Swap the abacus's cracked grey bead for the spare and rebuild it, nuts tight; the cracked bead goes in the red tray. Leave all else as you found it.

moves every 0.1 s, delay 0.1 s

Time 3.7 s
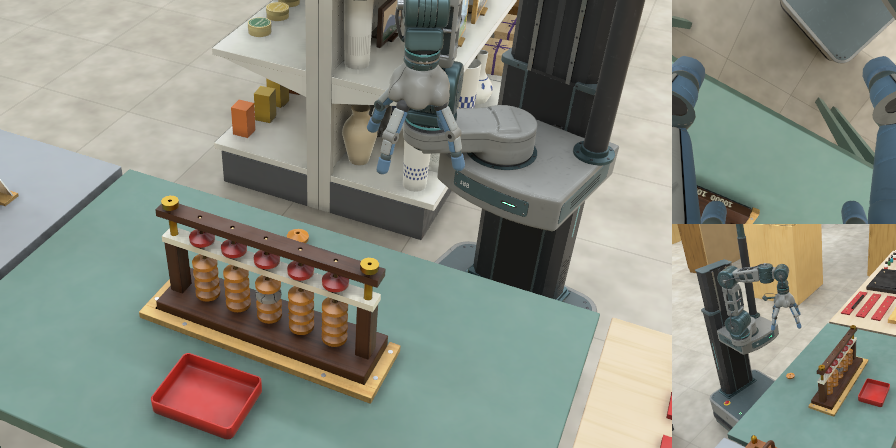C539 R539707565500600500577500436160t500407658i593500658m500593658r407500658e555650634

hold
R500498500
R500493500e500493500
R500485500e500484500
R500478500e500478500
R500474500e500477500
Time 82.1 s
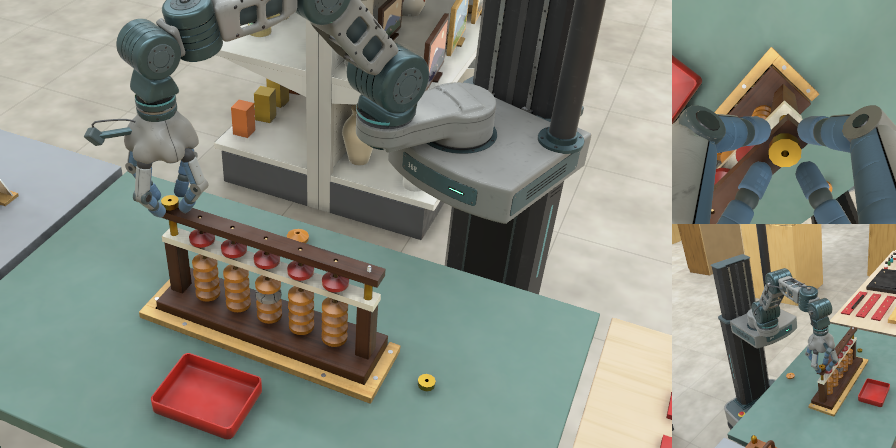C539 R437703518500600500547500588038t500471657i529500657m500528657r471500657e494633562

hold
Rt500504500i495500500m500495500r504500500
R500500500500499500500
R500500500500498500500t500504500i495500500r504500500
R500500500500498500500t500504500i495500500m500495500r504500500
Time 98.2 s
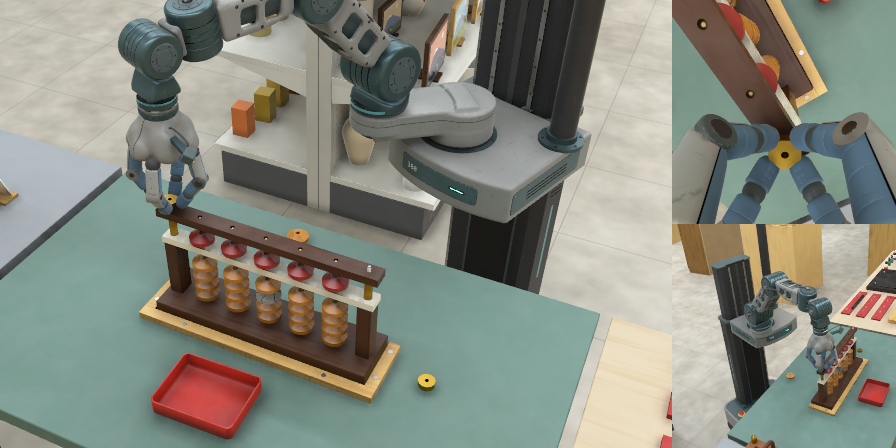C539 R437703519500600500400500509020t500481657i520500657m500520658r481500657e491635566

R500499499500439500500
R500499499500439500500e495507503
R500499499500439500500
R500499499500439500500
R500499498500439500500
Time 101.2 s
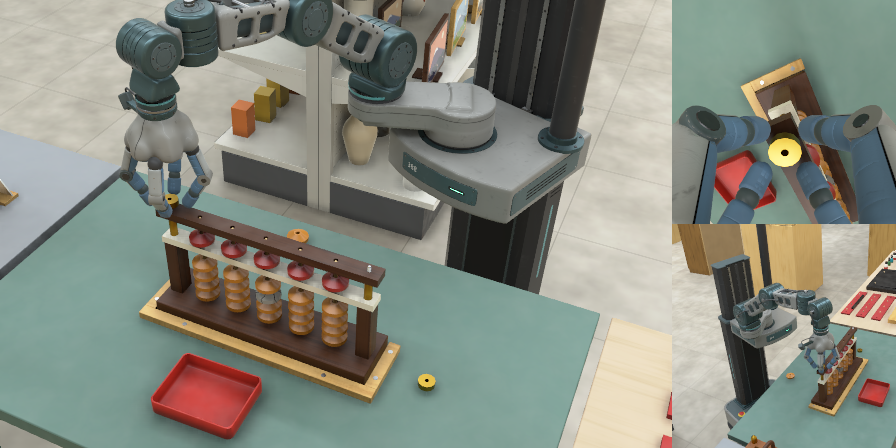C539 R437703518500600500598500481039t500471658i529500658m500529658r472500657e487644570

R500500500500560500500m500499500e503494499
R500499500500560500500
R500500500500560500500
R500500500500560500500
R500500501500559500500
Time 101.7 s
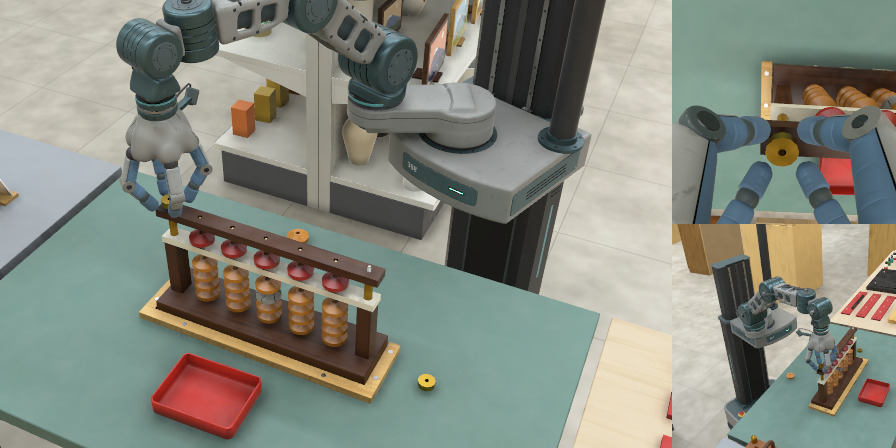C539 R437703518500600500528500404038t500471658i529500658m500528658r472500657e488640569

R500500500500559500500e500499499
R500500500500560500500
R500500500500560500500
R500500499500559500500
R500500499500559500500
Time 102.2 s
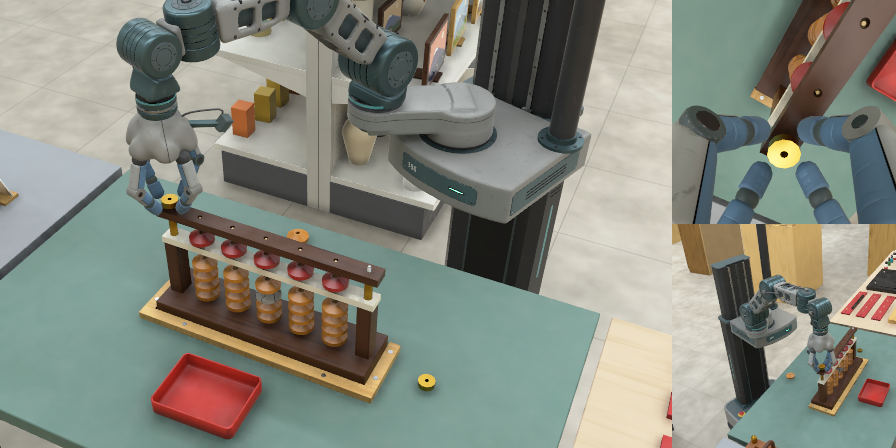C539 R437703518500600500428500431038t500471658i529500658m500528658r472500657e489638568

R500499501500560500500e501498500
R500499501500560500500
R500500501500560500500
R500500499500559500500
R500500499500559500500
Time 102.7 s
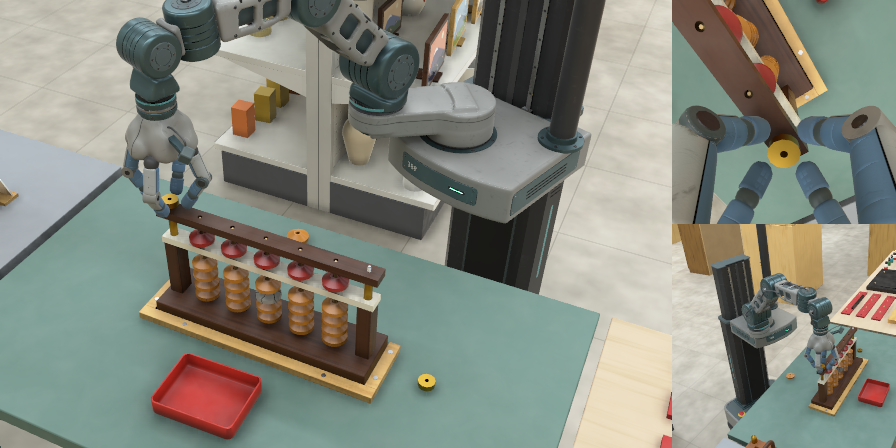C539 R437703518500600500405500532038t500471658i529500658m500528658r472500657e490636567

R500500500500560500500
R500500500500560500500e502497499
R500500500500560501500
R500500501500560501500
R501499500500556500500
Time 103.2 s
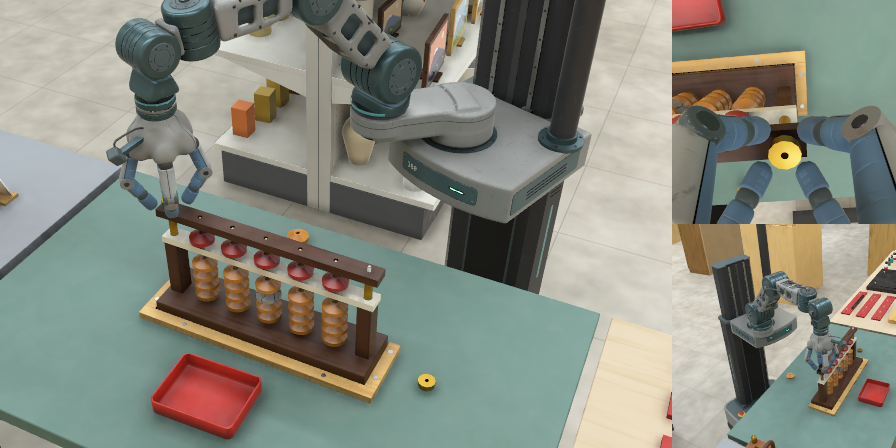C539 R437703518500600500485500599038t500471658i529500658m500528658r472500657e491635566

R500500500500535500500
R500500500500513500500
hold
hold
Rt500505500i495500500m500494500r504500500
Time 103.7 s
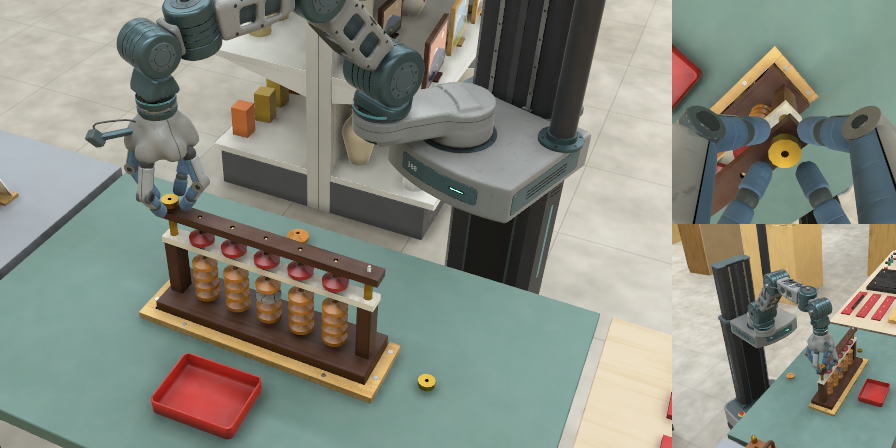C539 R437703518500600500538500593038t500471658i529500658m500528658r472500657e492633564

R499500500500499500500
R500500500500498500500t500505500i495500500m500494500r504500500
R500500500500497500500t500505500i495500500m500494500r505500500
R500500500500496500500t500505500i495500500m500494500
R500500500500491500500t500505500i495500500m500499499r505500500
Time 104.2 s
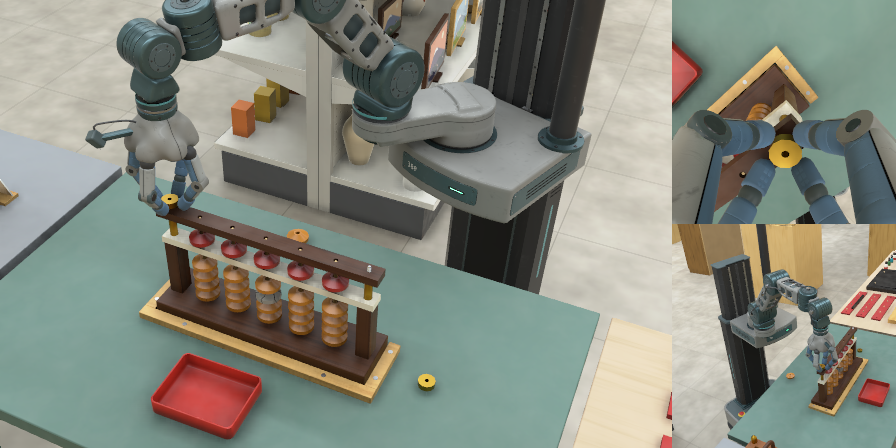C539 R437703518500600500535500594027t500477658i523500658m500522658r476500657e492634564

R500500500500472500500t500501500i499500500m500500499r505500500e497503504
R500500500500453500500r502500500
R500500500500443500500t500505497i491500496m500489496r506500497
R500500500500440500500t500510495i484500492m500482492r512500493
R500500500500440500500t500513493i479500489m500478489r518500490
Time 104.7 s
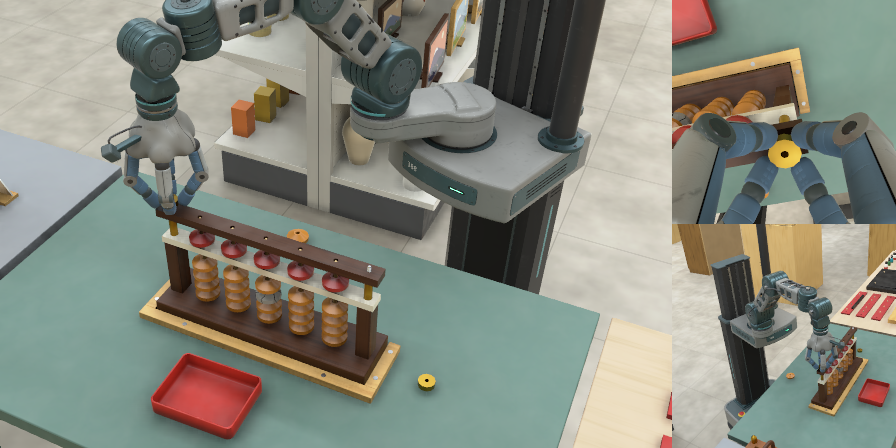C539 R437703518500600500476500597023t500480658i522500658m500522658r479500658e491635566

R500499500500440500500t500512494i481500490m500479490
R500499500500440500500e496506504
R500499500500440500500
R500499500500440500500
R500499499500440499500
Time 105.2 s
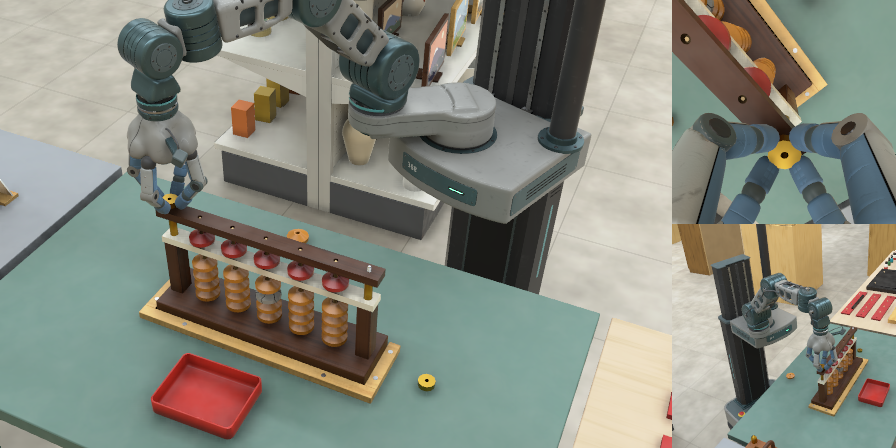C539 R437703518500600500403500523020t500481657i520500657m500520658r480500657e490637567

R500499499500440499500
R500499499500440500500
R500499499500440500500
R500499499500440500500e497506502
R500500499500440500500
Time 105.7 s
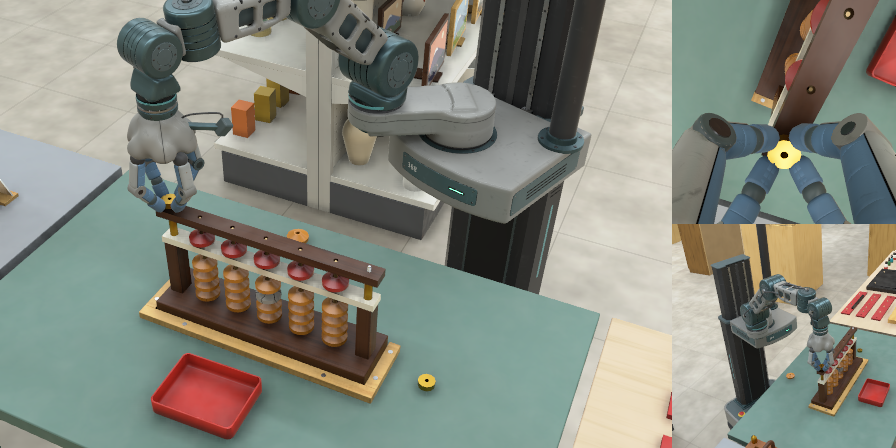C539 R437703519500600500435500424020t500481657i520500657m500520658r480500657e489638568

R500500499500440500500
R500500499500441500500
R500500499500441500500
R500500499500440500500
R501500499500440500500
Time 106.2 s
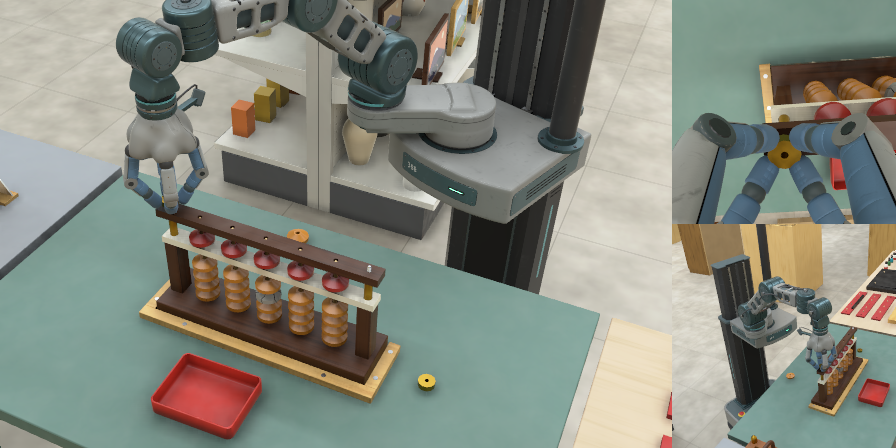C539 R437703519500600500537500407020t500481657i520500657m500520658r480500657e488640569

R501500499500440500500
R500499499500440500500
R501499499500440500500e497507502
R501499499500440500500
R500498500500440500500
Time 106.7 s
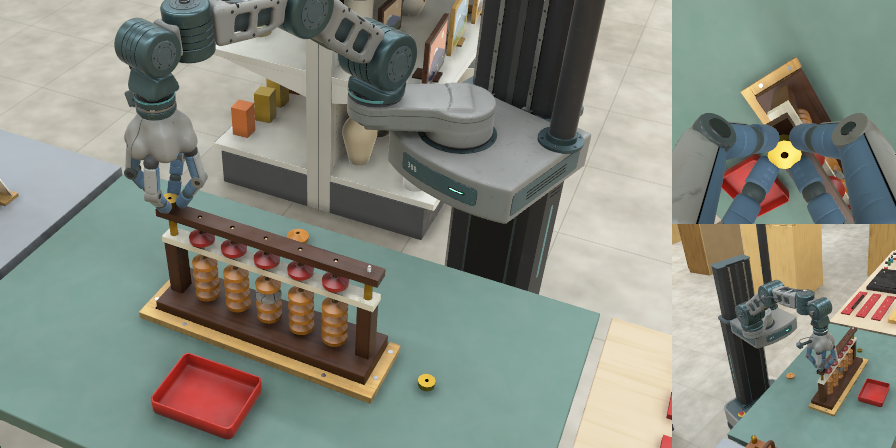C539 R437703518500600500600500491020t500481657i520500657m500520658r480500657e487643570

R500499500500445500500
R500500500499465500500
hold
hold
R501500500500501500500t500509496i484501492m500483491r515501492
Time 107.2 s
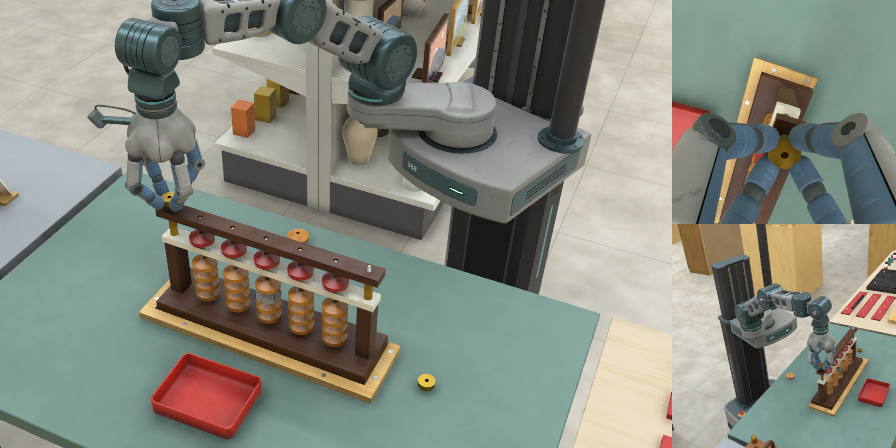C539 R437702518500600500579500562020t500481657i520500657m500520658r480500657e484646571

Rt500507498i487501494m500485494r513501494
Ri487501494r513501494
R500498500t500508497i487501494m500485493r513501494
R500492501500504500500i486501494r513501494
R498486503500511500500i486501494r513501494
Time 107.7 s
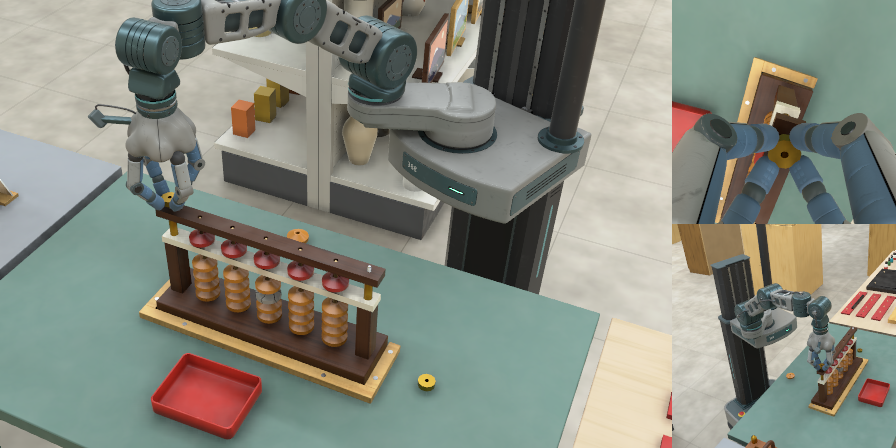C539 R437702518500600500579500561021t500481657i520500658m500520658r480500657e484646571

R490484511500525500500i486501494r513501494
R481486520500538500500
R474493528500545500500t500509496i485501492m500483492r515501492
R473501529500548500500t500510495i483501491m500481490r517501491
R475512527500549500500t500511494i481501490m500479489r518501490
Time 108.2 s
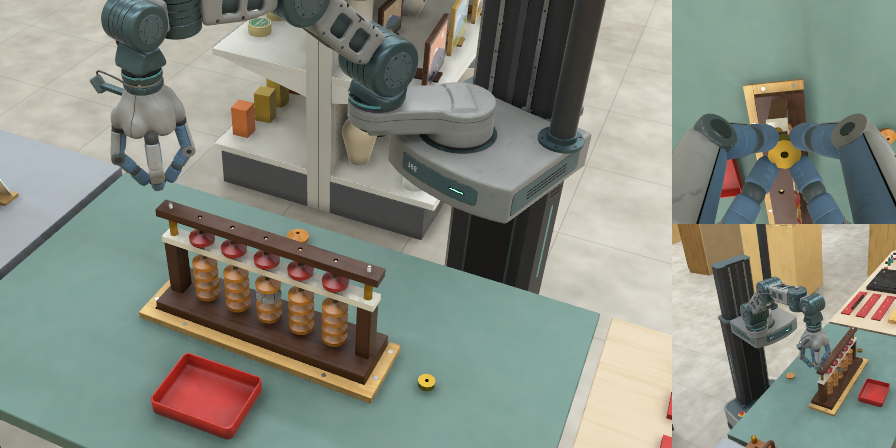C539 R430696526500600500599500515021t500481657i520500658m500520658r480500657e485638572

R479523522500548500500i481501490r518501490
R484533516500549500500t500511495i481501490r518501490
R490538511501549500500i481501490r518501490
R495541505501549500500
R498542502500546500500
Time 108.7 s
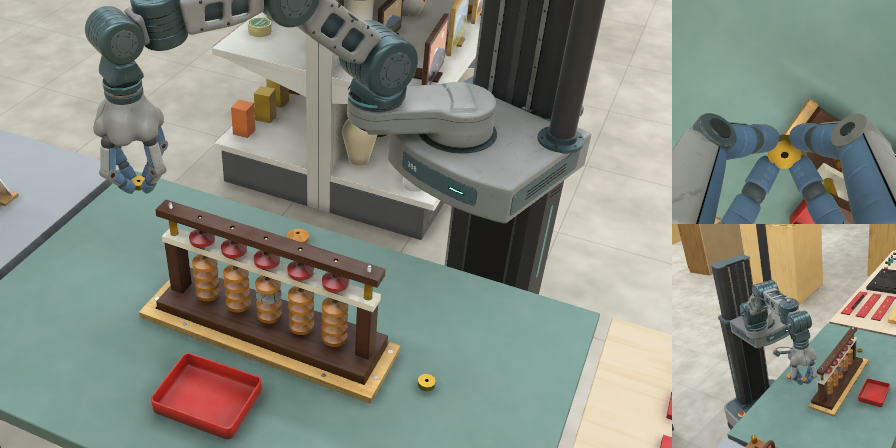C539 R420709537500600500573500432020t500481657i520500658m500520658r480500657e481641575

R499546501500531501500
R500550501500514501500
R500552500
R500552500
R500547500
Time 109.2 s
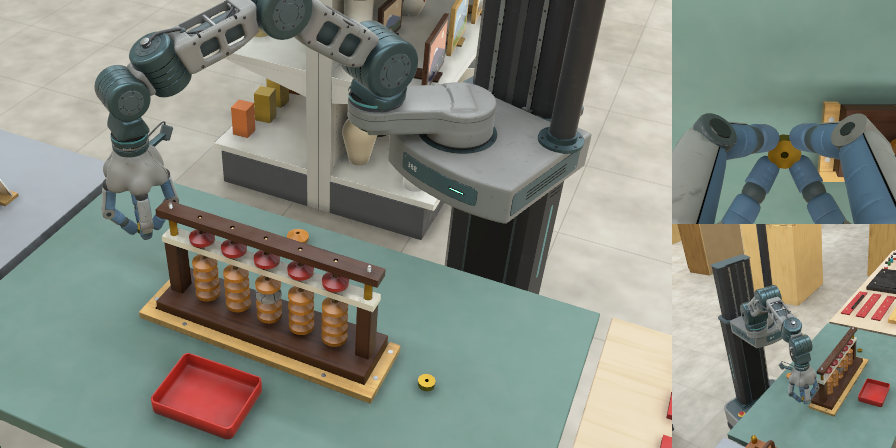C539 R420735537500600500534500406020t500481657i520500658m500520658r481500657e478646573

R500540500500500500500i481501490r518501491
R500529500
R500519500
R501509500
Rt500507497i486501493m500485493r512501494
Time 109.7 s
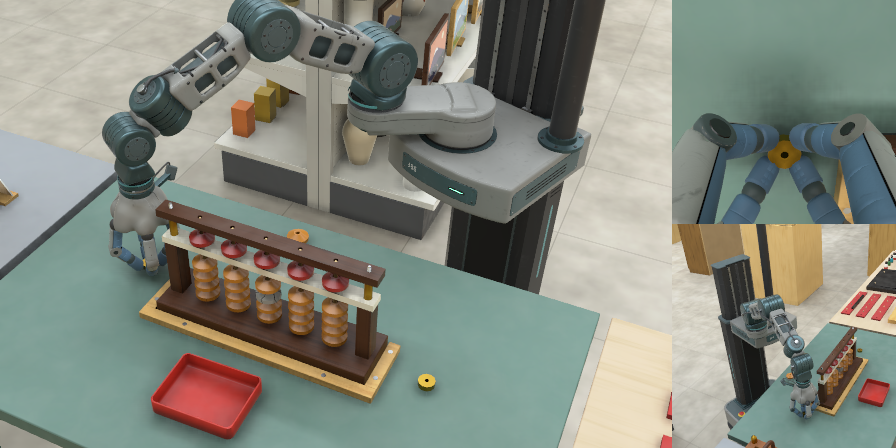C539 R420754537500600500534500406020t500481657i520500658m500520658r480500657e473654571

Ri486501493r512501494
Ri486501493r513501493
Rt500505498i490501495m500488494r510501495
Rt500502499i496500498m500496498r503500498
Rt500499500i501500500m500501500r499500500
Rt500497500i503500500m500503500r497500500
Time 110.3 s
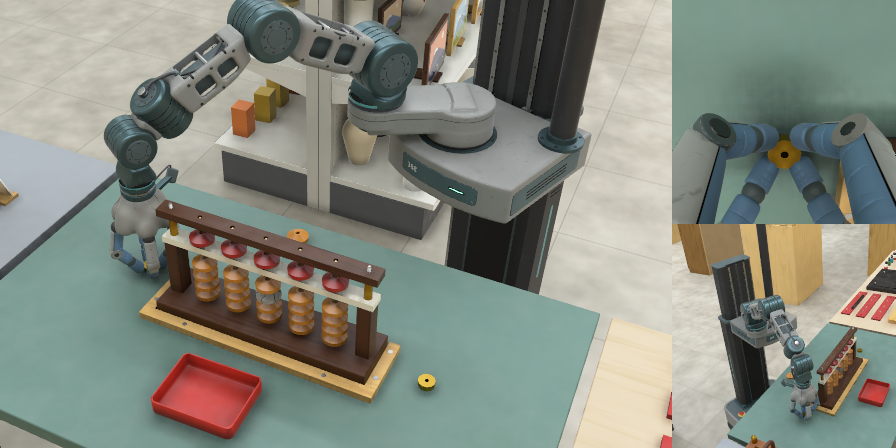C539 R420755537500600500534500406021t500480657i520500658m500521658r480500657e473654571

Rt500495500i505500500m500505500r495500500
Rt500483500i517500499m500517499r483500500
Rt500486500i514500499m500515499r486500500
Rm500510499
hold
